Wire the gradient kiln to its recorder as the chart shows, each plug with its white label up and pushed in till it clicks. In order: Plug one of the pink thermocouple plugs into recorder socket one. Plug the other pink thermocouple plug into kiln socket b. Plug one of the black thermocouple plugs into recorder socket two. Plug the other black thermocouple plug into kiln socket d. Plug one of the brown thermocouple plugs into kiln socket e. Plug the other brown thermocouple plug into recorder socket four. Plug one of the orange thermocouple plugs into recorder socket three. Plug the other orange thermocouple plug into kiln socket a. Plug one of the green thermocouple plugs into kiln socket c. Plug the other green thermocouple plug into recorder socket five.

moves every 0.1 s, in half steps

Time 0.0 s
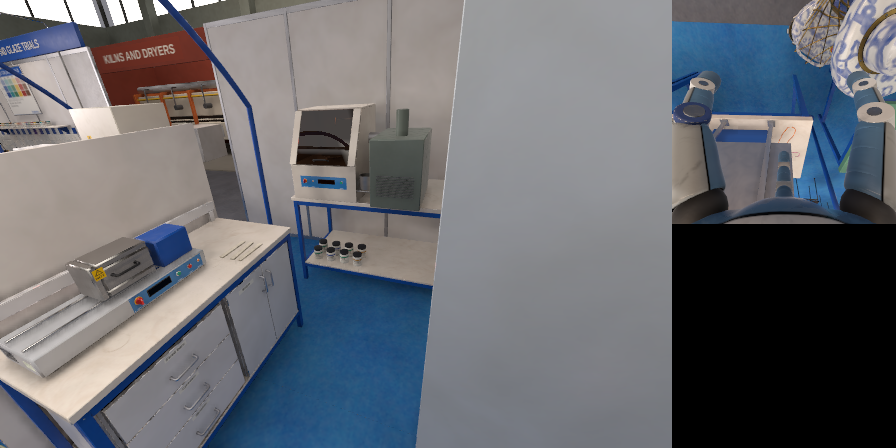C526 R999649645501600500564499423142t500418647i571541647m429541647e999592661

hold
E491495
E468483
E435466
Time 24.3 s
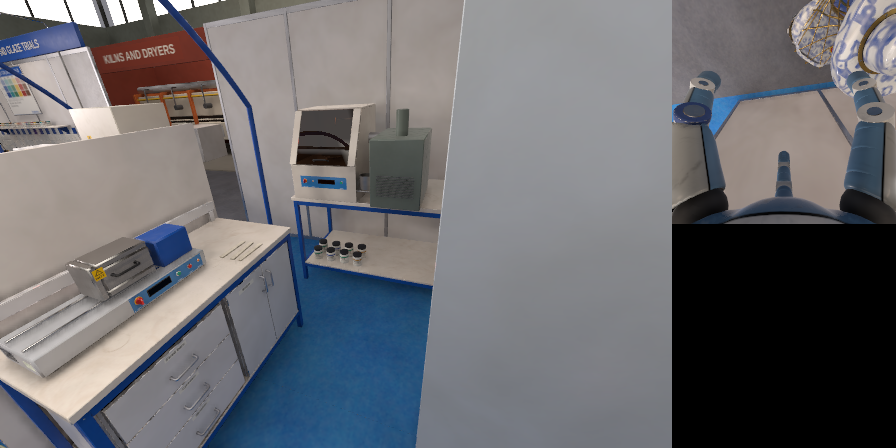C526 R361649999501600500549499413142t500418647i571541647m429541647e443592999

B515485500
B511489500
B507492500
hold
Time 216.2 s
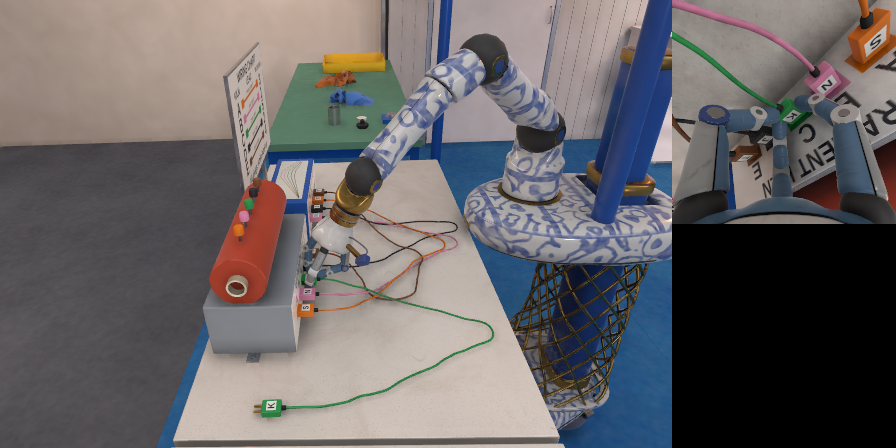C531 R484652453455589497413455480018t500486635i523509647m487501643e572549485

Rt500502499i485498495
Ri485497495
Rt500501500
Rt500501500i506503500m497502498
Rt500500499i510506500m492504499
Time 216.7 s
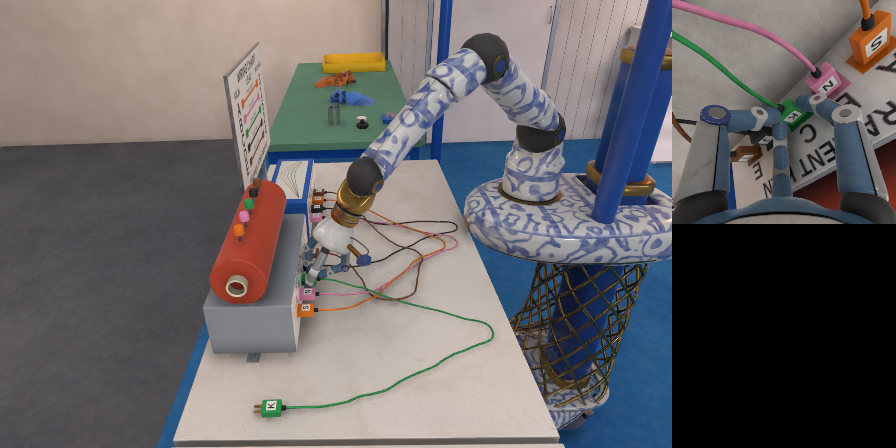C531 R484652453455589496413455480020t500487635i525511647m486502642e572549485

Ri510506500m492504499
Ri506504500m493505498
Rt500500501i499499500m493504500
R500500498t500500501i496497501m496503501
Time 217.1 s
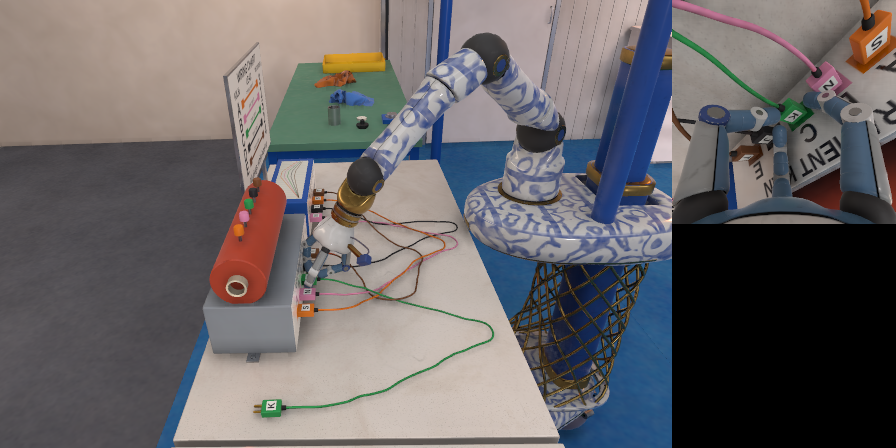C531 R485652453455589496413455480031t500487634i530515647m478506640e572549485

Ri493494501m496503503
Ri493494501m496504504
Ri498499500m496504504
Ri502502499m497505503
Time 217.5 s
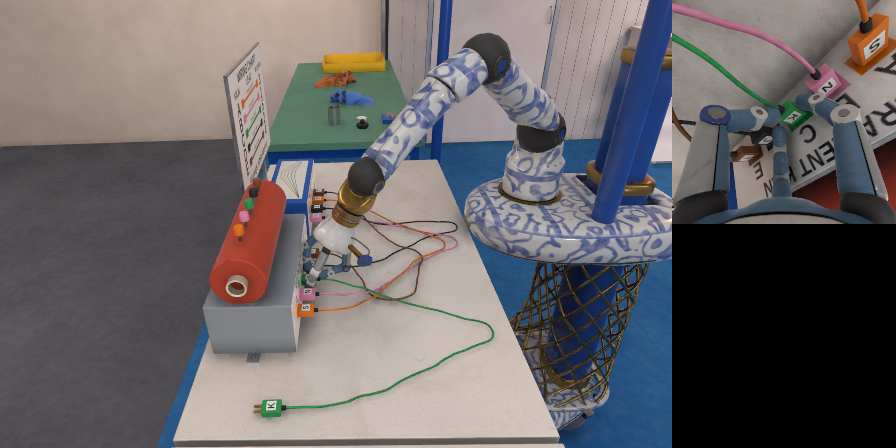C531 R485652453454589496413455480028t500487635i524510648m475507644e573549485

Rm499505501
Rm501505499
Rm503504497
R498498502m503504496
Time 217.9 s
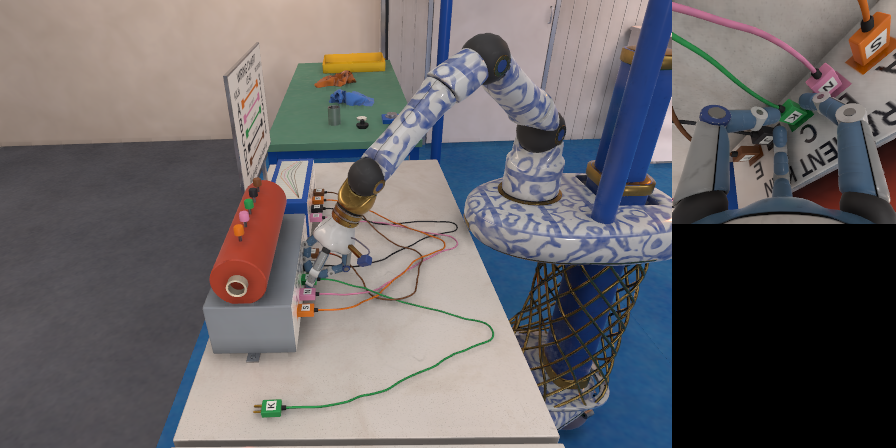C531 R485652453454589497413455480029t500487635i527512647m477507642e573549485

R502492500
R510484500m500504500
R530478499m497503503
R552476499i500501500m499499504
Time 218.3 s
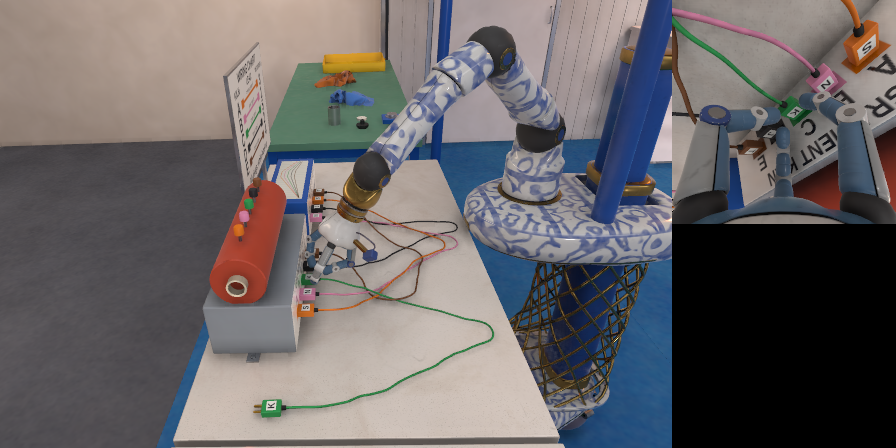C531 R489649453454589496413455480030t500487635i527512647m477511641e575546485

R576476498i501502500m502498503
R590478498i501503500m504499503
R598480498m502501503
R598484500
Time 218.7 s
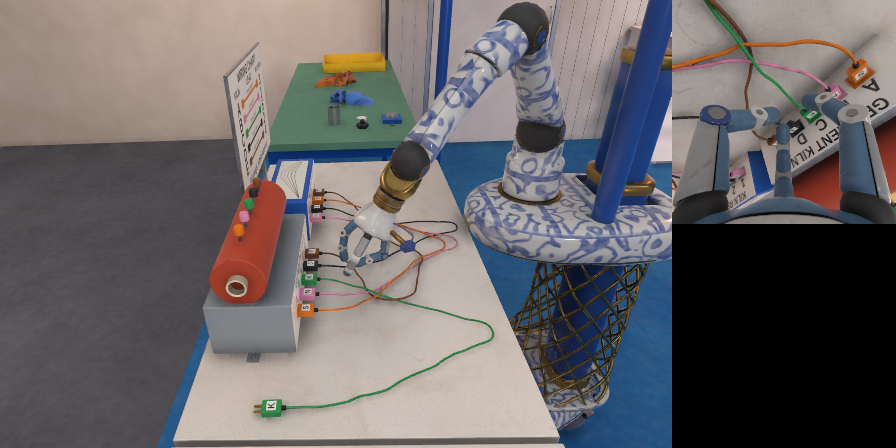C531 R508644453454589496413454480029t500487635i528515647m479511645e589536485

R586486500i500501500
R568490498m501500501
R546494499
R530496499
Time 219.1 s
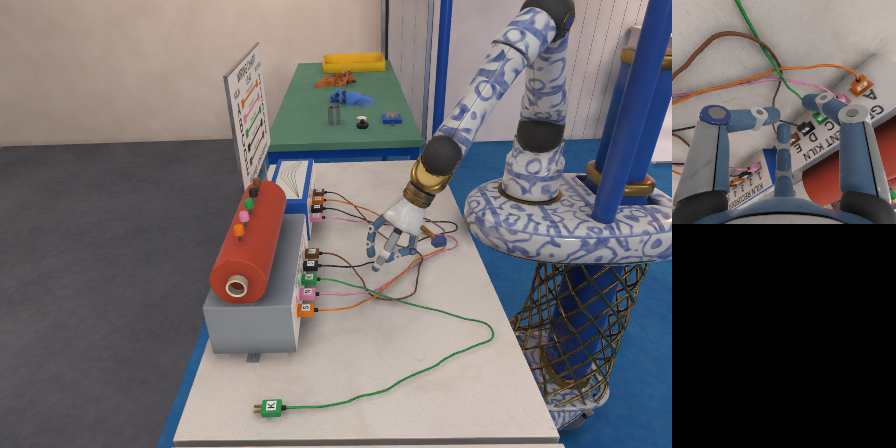C531 R521642453454589496413454480029t500487635i528516647m480511647e600531486

hold
R504498500
R500500500
hold
hold
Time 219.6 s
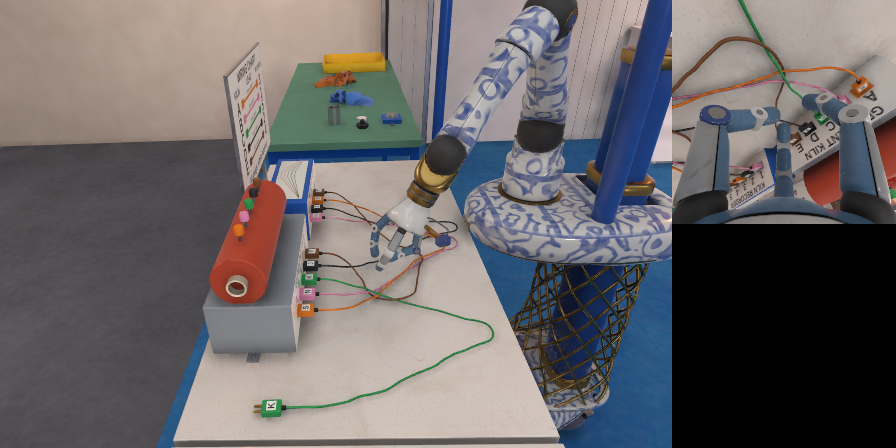C531 R522642453454589496413455480029t500487635i528516647m480511647e601530486

B500504500
B500511500
B500519500
B500526500
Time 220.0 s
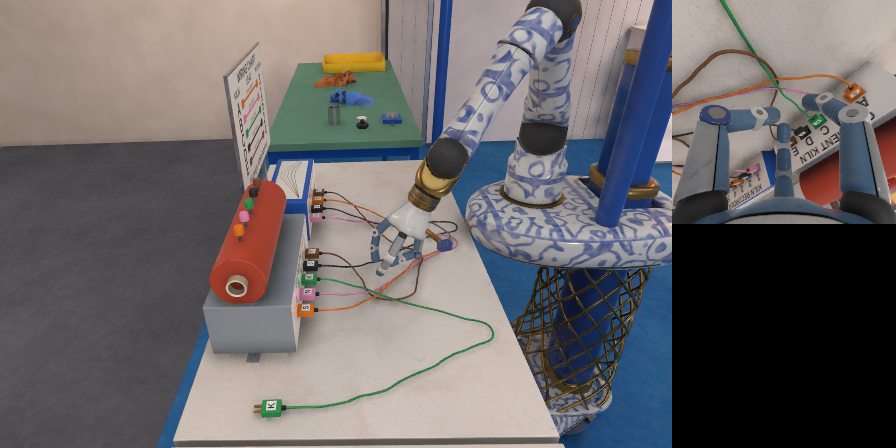C531 R522642448454589496413455480029t500487635i528516647m480511647e601530482

B500532500
B500537500
B500542500
B500545500
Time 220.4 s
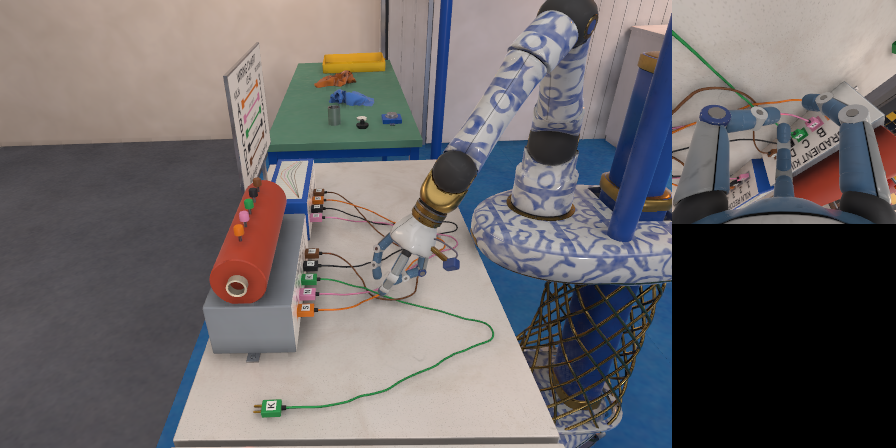C531 R522642431454589496413455480029t500487635i528516647m480511647e601530466

B500547500
B500548499
B500547499
B500545500
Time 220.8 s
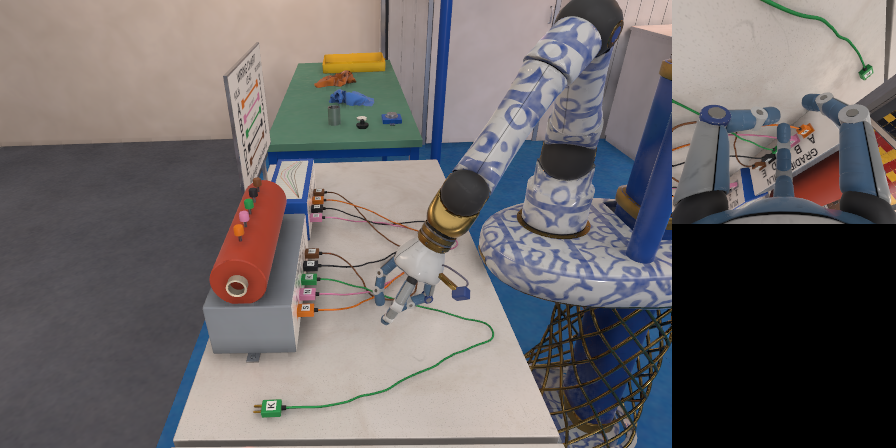C531 R521642411454589496413455480029t500487635i528516647m480511647e600530447

B500541500
B500536500
B500530500
B500523500
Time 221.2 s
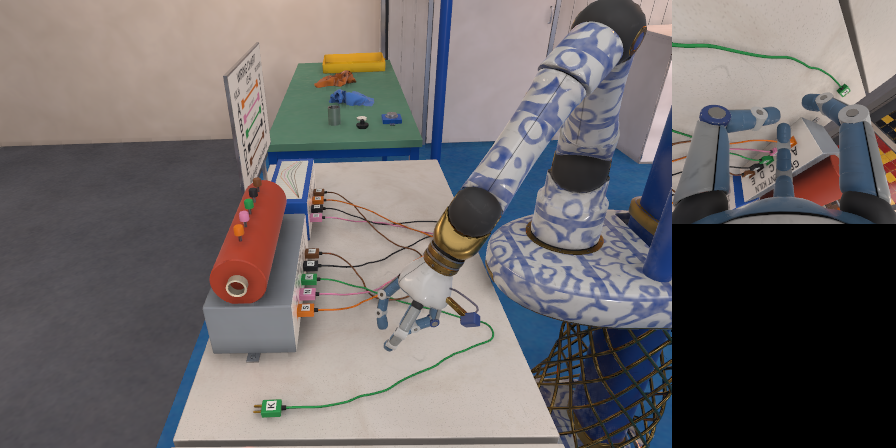C531 R521642396454589497413455480029t500487635i528516647m480511647e600530431

B500516500
B500508500
hold
hold
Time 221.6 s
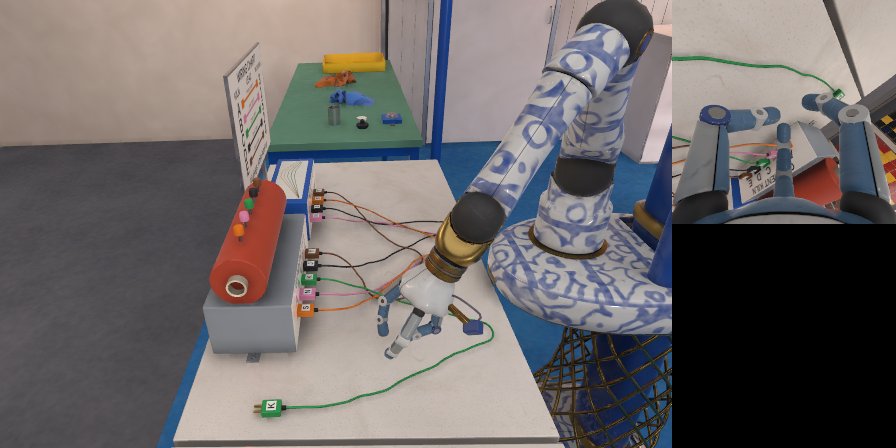C531 R521642393454589496413455480029t500487635i528516647m480511647e600531427

hold
hold
R490500498t500482503i507504495m485509495
R478500495t500478501i506504494m486508494
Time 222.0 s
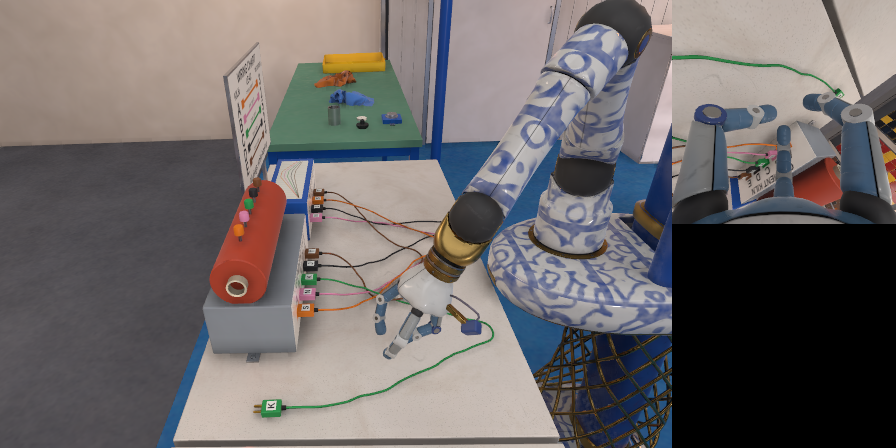C531 R520642393454589496413455480042t500477637i530517644m474515644e600531427

R460500487t500483500i505503495
R444500481498500500500i500500495m497502495
R423502476i497499494m502499494
R407502472498500500500i497498494m503498494
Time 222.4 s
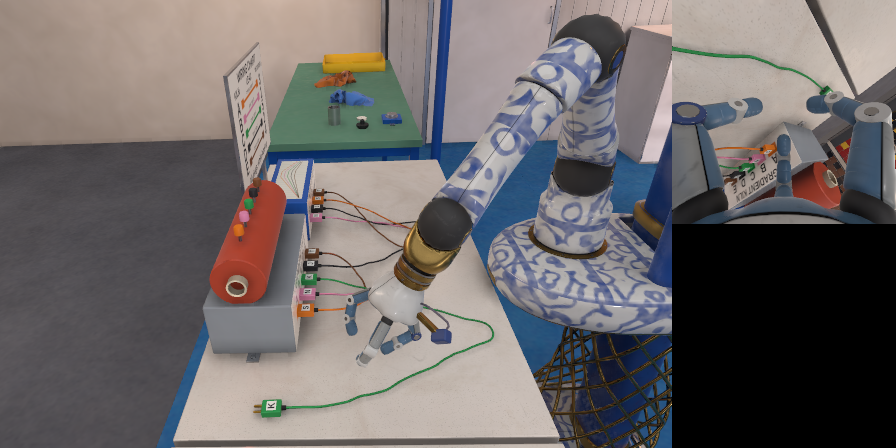C531 R506642389455589496413455481054t500466636i530518637m470517637e591535425

R399504468t500500499i497498495m504498495
R397506466496500502500t500502498i496498497m504498497
R399510468t500503497i496498498m504498498
R403512470496500502500t500503498i496498499m504498499
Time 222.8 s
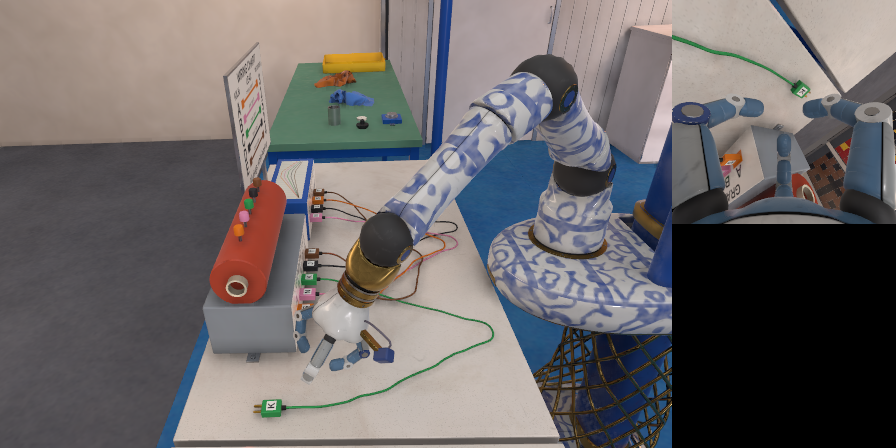C531 R485644382455589496413455481045t500468633i526515633m474515633e576548422

R415516474t500503499i495497500m505497500
R433520480496498502500t500503500
R456516487t500503500i496497500m504497500
R474510491i495497500m505497500
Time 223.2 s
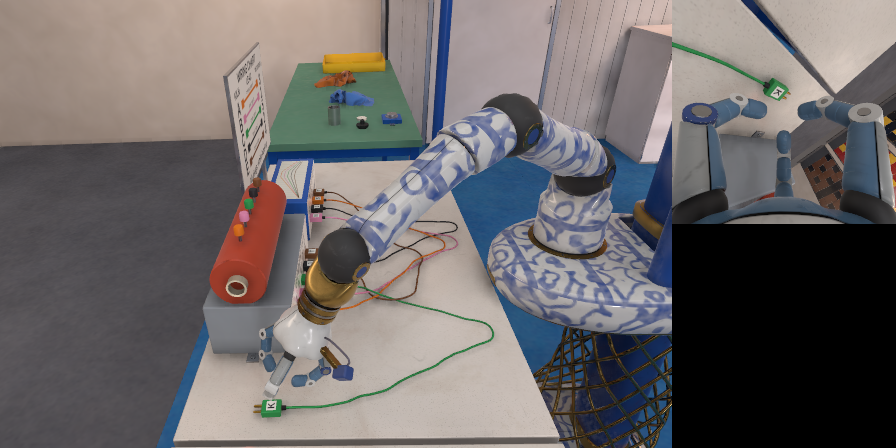C531 R472648378455589494413455481035t500471633i521512633m479512633e566561421

R488506494t500506500i495497500m505497500
R496502498i495497500m505498500
Rt500505500i495497500m505498500
Rt500504500i495497500m505497500
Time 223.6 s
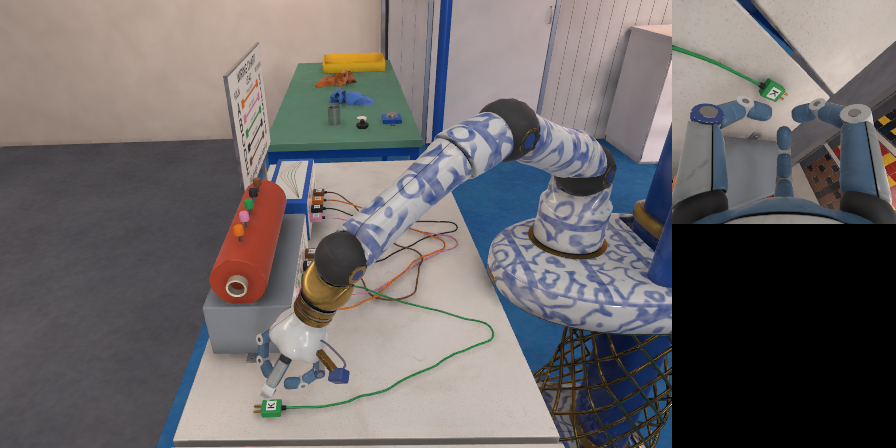C531 R471648377454589494413454481022t500477633i515509633m485509633e564563421

Rt500504500i495497500m505497500
Rt500505500i495497500m505497500
Rt500505499i496498499
Rt500505499
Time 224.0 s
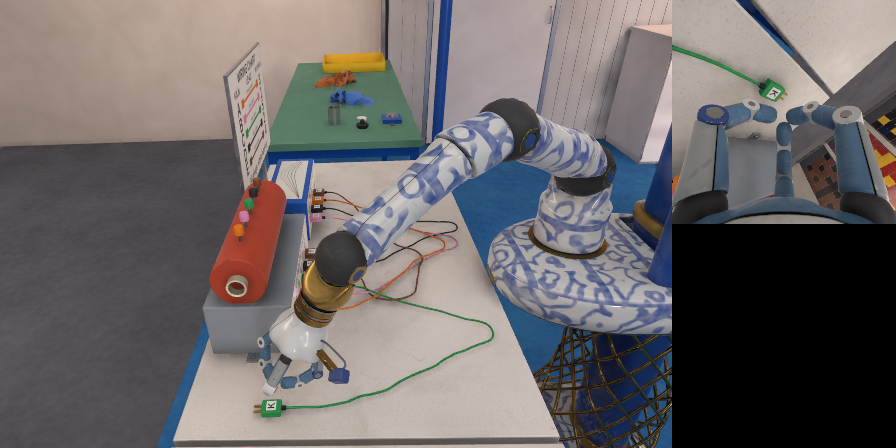C531 R471648377454589494413454481010t500483633i510506633m490506633e565563421

Rt500505500
Rt500505500
Rt500502500
Rt500503498i494497497m506497496
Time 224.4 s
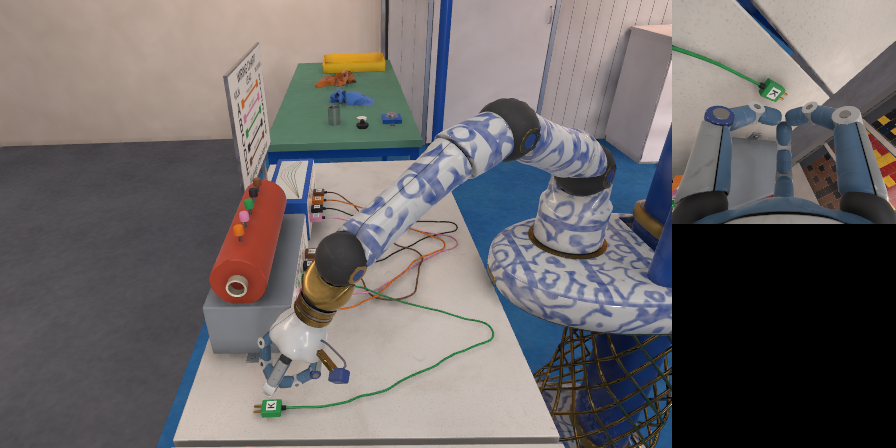C531 R471648377454589494413454481006t500488633i509505632m491506633e565563421

Rt500501499i499499499m502499498
Rt500505497i494497496m506496495
Rt500501501i502501501m498501501
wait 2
Ri492496501m508496501
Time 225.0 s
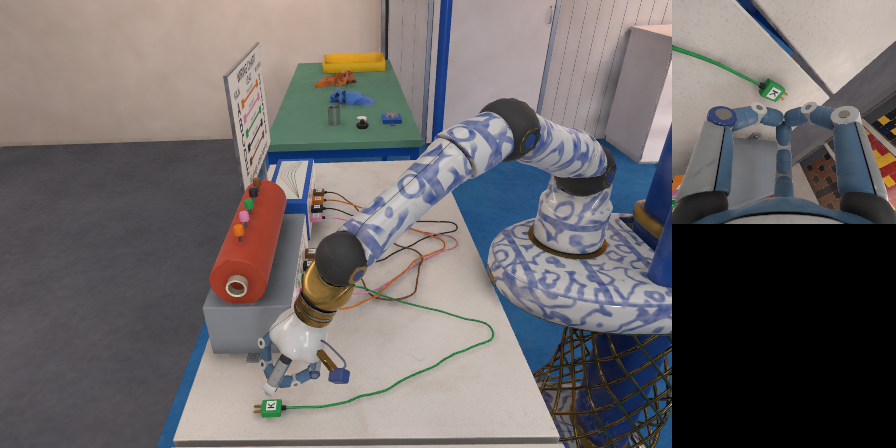C531 R471648377454589494413454481003t500490632i509504632m491505632e565563421

Ri511507507m498502505
Ri513508508m495503506
Ri515509508m492504507
Ri509506506m494503506
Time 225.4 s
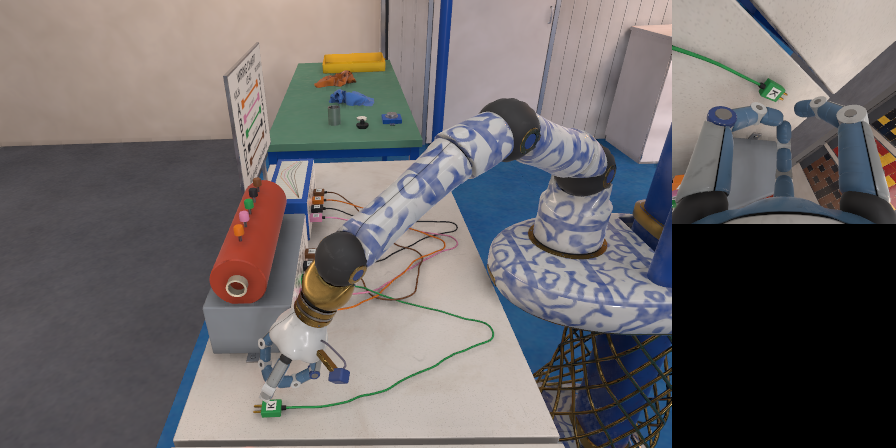C531 R471648377454589494413454481014t500490633i519511641m488507639e565563421

Ri507504505m495503505
Ri506504504m495503505
Rm495503504
hold
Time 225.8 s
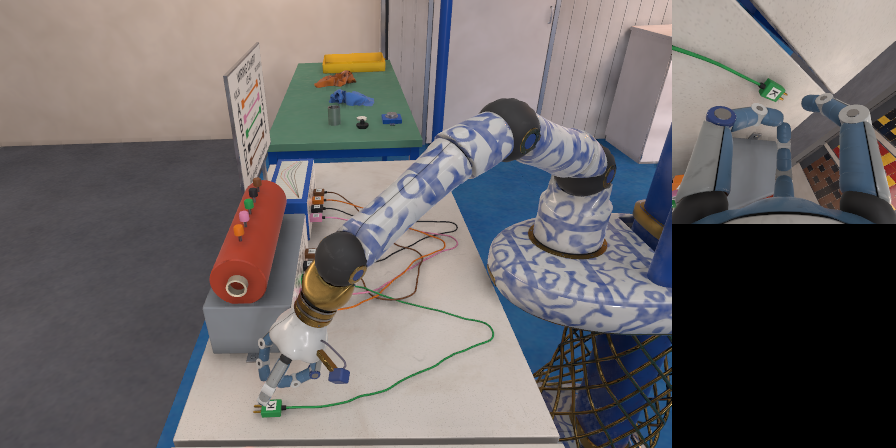C531 R471648377454589494413454481026t500491632i527516646m481511646e565563421

hold
hold
hold
R500504502
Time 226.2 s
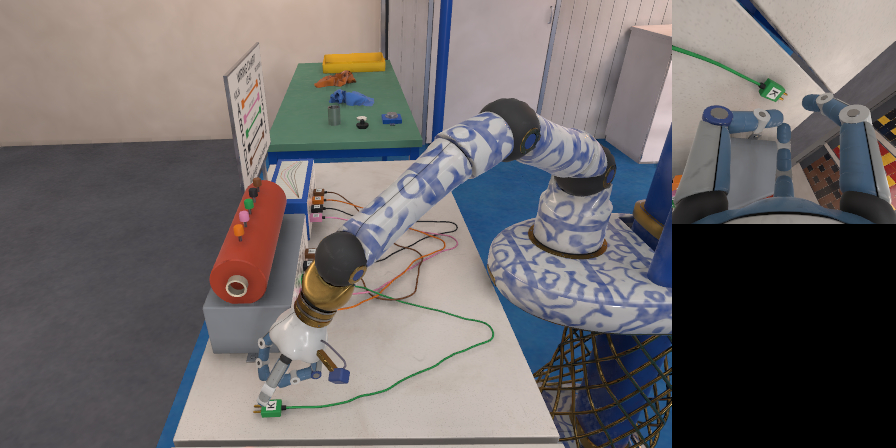C531 R471648377454589493413454481027t500490632i528516646m480511646e565563421

R502508502
R504518506500502500500
R506526508
R506534510
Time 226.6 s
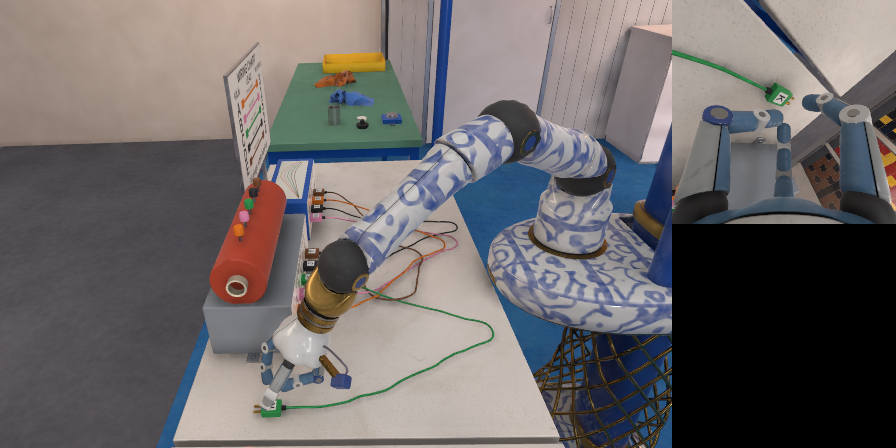C531 R472653378454589494413454482027t500490632i528516646m480511646e565563420

R506540508
R504538504500502500500
R502532502
R500524502
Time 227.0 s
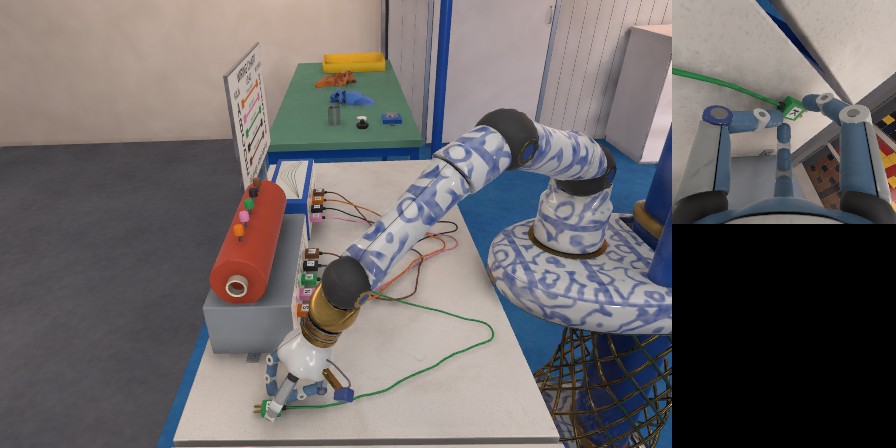C531 R473660379454589494413454483027t500490632i528516646m480511646e564566419

R500514502
R500506500
hold
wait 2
Ri493495502m511494498
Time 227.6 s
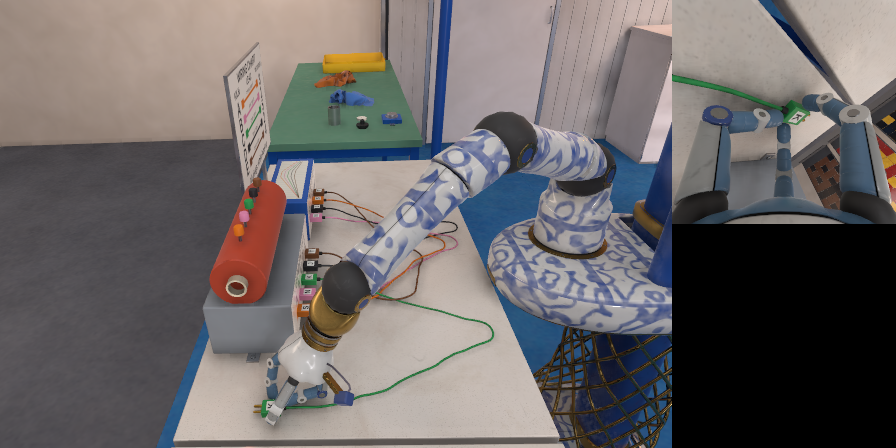C531 R473662379454589494413454483027t500490632i528516646m480511646e563567419

Ri484490493m516491491
Ri483490493m516491491
Ri483491492m516492490
Ri481495492m518497490
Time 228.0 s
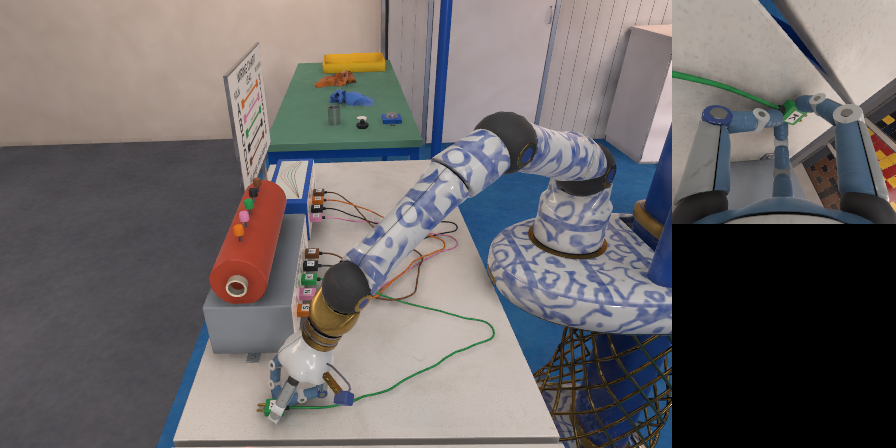C531 R473662379454589494413454483017t500490633i523510646m487503643e563567419

Ri481496492m519498490
hold
hold
hold
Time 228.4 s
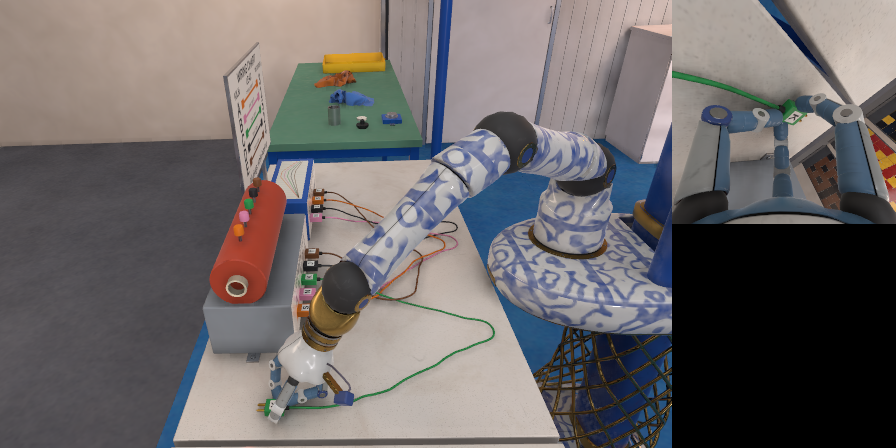C531 R473662379454589494413454483016t500490633i523510645m487503643e563567419

R502488502
R506472502
R514452502
R524436503
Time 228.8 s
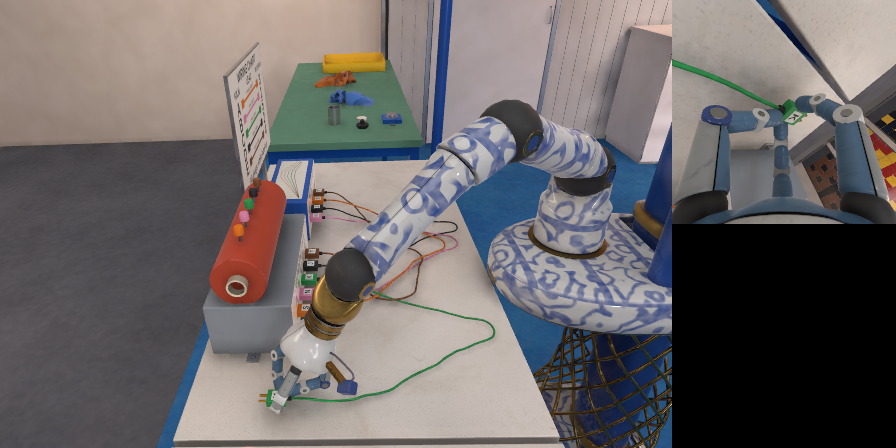C531 R475655380454589494413454483016t500490633i523510645m487503643e565563419

R546428509
R568426512
R586434516
R596444518
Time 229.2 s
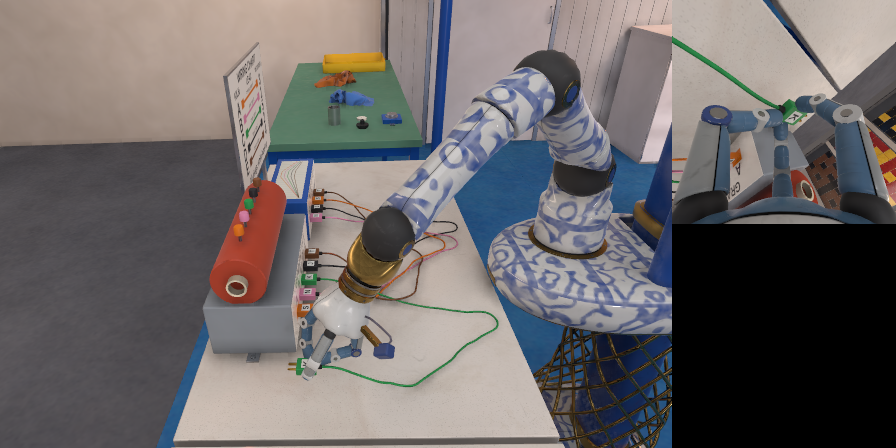C531 R490640383454588494413453483016t500490633i523510645m487503643e577546423

R601454526502500498500
R599460534
R591464552
R580468570502500498500
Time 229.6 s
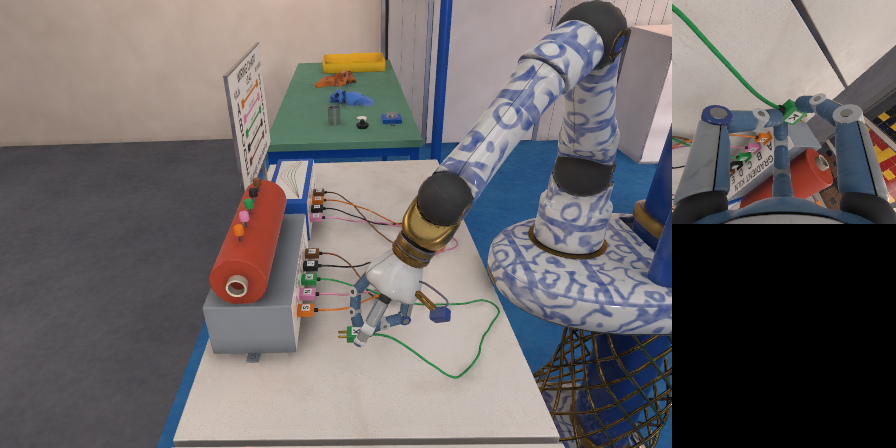C531 R510632392454588494413453483016t500490633i522510645m487503643e593531430

R566474586
R552480597
R539486605
R529490609502500498500
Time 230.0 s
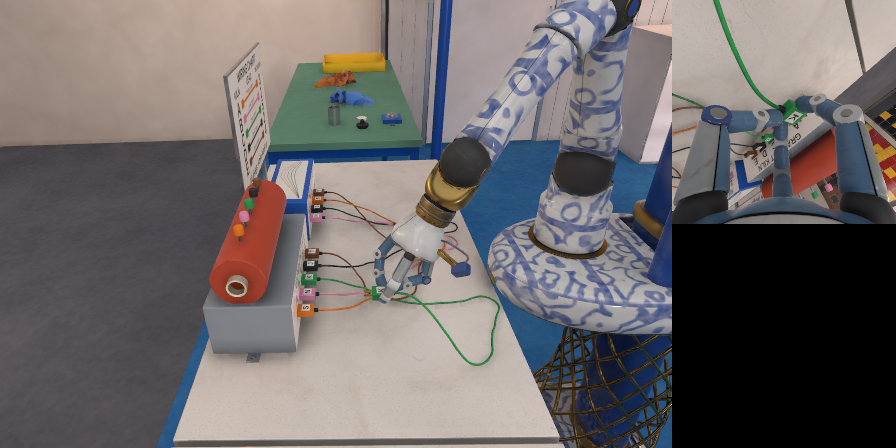C531 R520628412454589494413454482016t500490633i522510645m487503643e604522444

R523492613
R519492614
R519492614
R517494612
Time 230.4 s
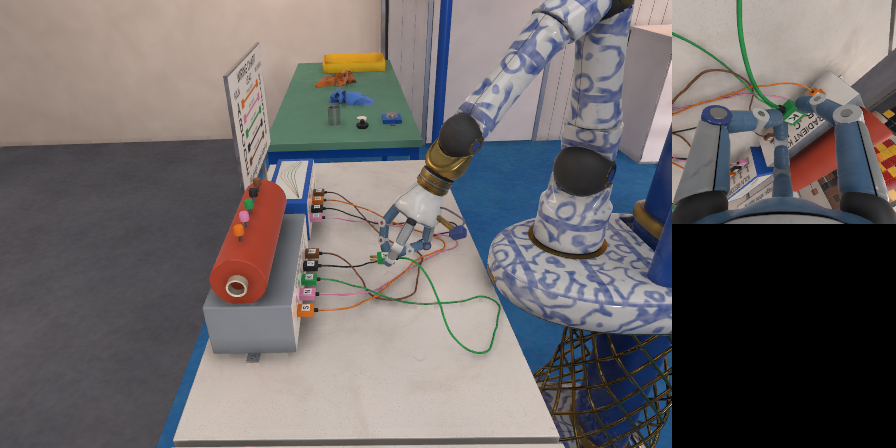C531 R525627436454589493413454482016t500490633i522510645m487503643e611518458

R517494612502500500500
R517494614504500500500
R515496616
R509500616
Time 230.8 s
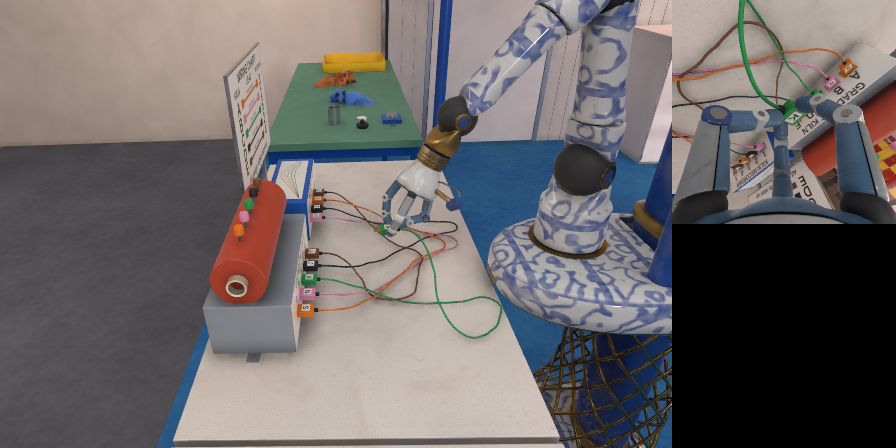C531 R528626460454589494413454482017t500490633i522511645m487503643e618517467

R503504614
R501506614
R497510614
R491514614
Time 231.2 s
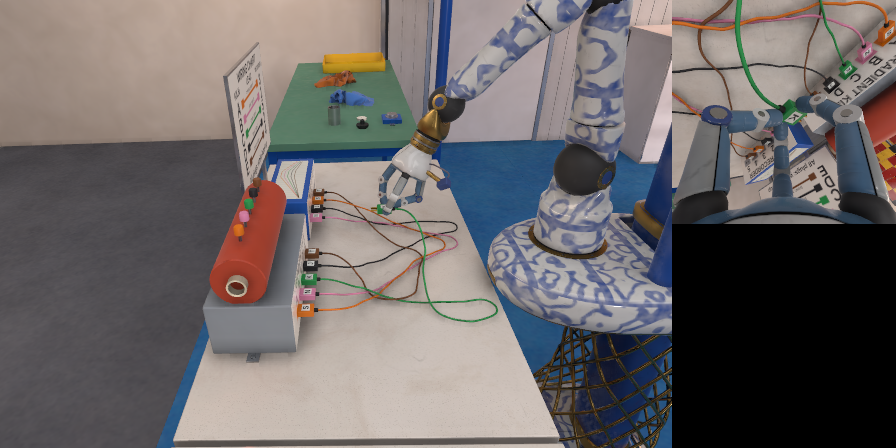C531 R528627480454589494413454482017t500490633i522511645m487503643e616517469

R487518614504498500500
R483520610
R479522609e408524500
R477522609
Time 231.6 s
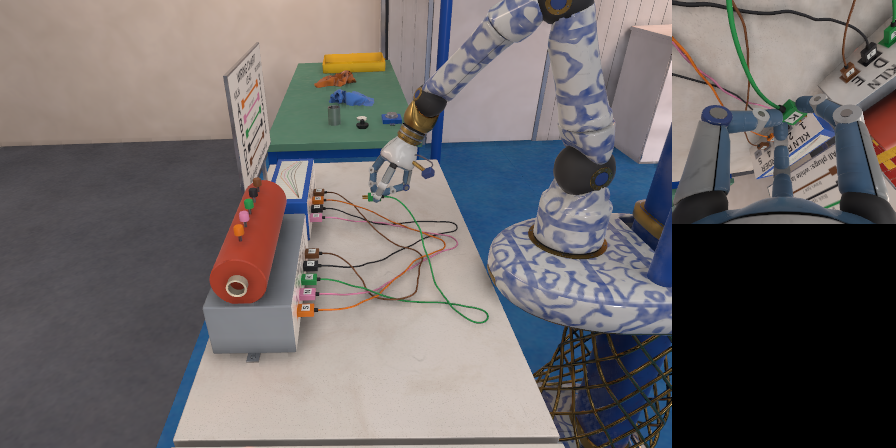C531 R524631507455589494413454481016t500490633i522511645m487503643e598521468

R475524607
R477524609
R475526607502500500500
R475526605
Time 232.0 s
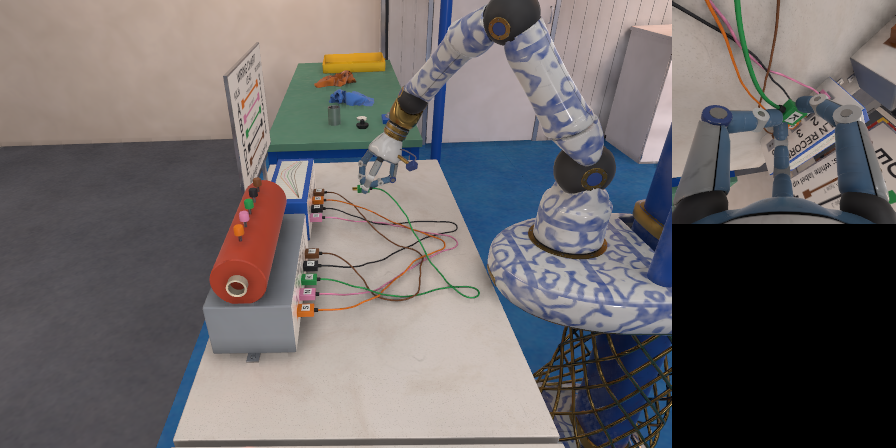C531 R518637530455589494413455480017t500490633i522511645m487503643e580530476

R475524605e437556558
R475524605e443560561
R471526605e452564567
R466528603e460568571
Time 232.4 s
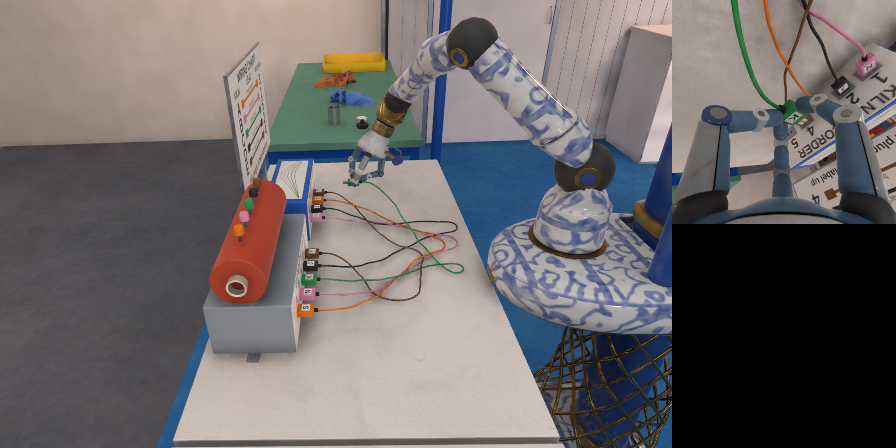C531 R512642552455589494413455480017t500490633i522511645m487503643e568543489

R458532597502500502500e464574571
R452534587e470578567
R445536561
R445534535
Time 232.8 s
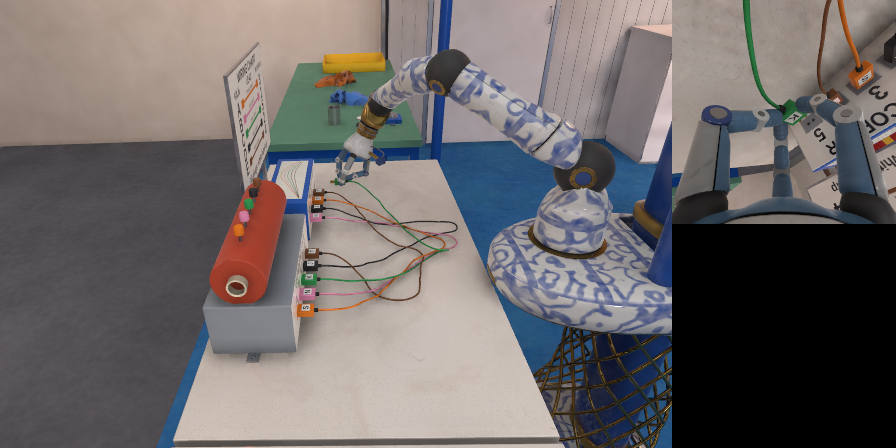C531 R502650568455589494413455480017t500490633i522511645m487503643e561559503

R452524513
R466514503
R482506498
hold
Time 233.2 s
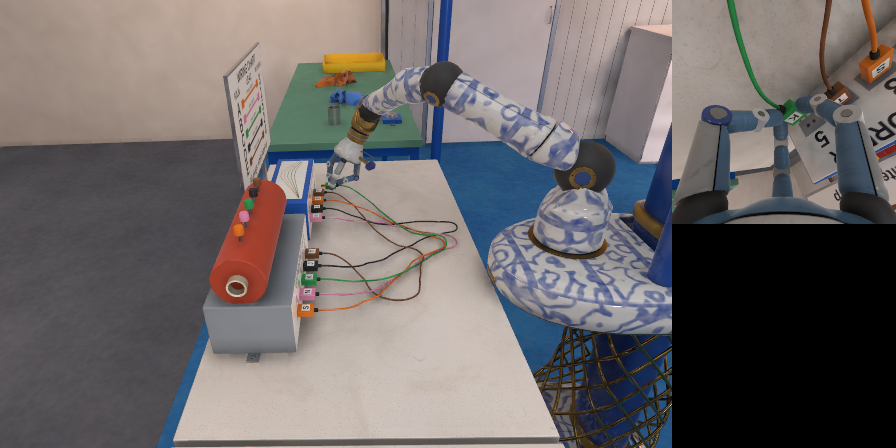C531 R496653570455589495413455480017t500490633i522511645m487503643e558566506

hold
hold
hold
R498498500
R494498500
